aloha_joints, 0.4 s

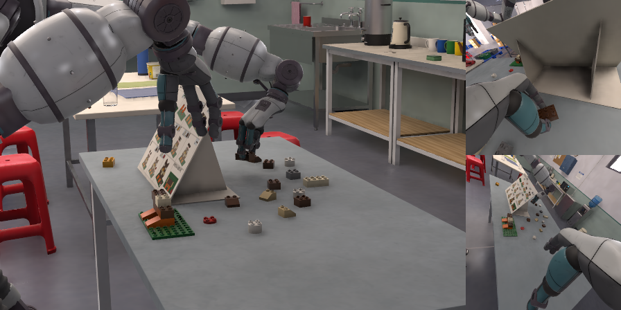R joints -16 58 61 123 -78 90 142, 386 -539 294, 1 0 -100, 66 75 0, 119, tips 21 -14 152, 30 130 154, 6 130 155. L joints 105 30 -111 55 128 -94 -113, 737 263 68, -16 18 -97, 73 68 1, 13, tips 21 -34 153, 24 -80 155, 9 -55 85. Torso joints 494. Base. Camera 110 -1824 554, 26 94 -22, 96 -27 -2
[1.833, 0.523, -1.938, 0.961, 2.238, -1.647, -1.976, 0.11, 0.021, -0.034, 0.153, 0.024, -0.080, 0.155, 0.009, -0.055, 0.085, -0.284, 1.013, 1.070, 2.139, -1.361, 1.569, 2.482, 1.00, 0.021, -0.014, 0.152, 0.030, 0.130, 0.154, 0.006, 0.130, 0.155, 0.494, 0.000, 0.000, 0.000]

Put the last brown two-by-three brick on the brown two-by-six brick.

[1.895, 0.684, -1.880, 1.264, 2.341, -1.237, -1.446, 0.00, 0.023, -0.048, 0.150, 0.025, -0.067, 0.151, 0.009, -0.056, 0.079, -0.285, 1.012, 1.067, 2.138, -1.362, 1.569, 2.480, 1.00, 0.021, -0.014, 0.152, 0.030, 0.130, 0.154, 0.006, 0.130, 0.155, 0.495, 0.000, 0.000, 0.000]
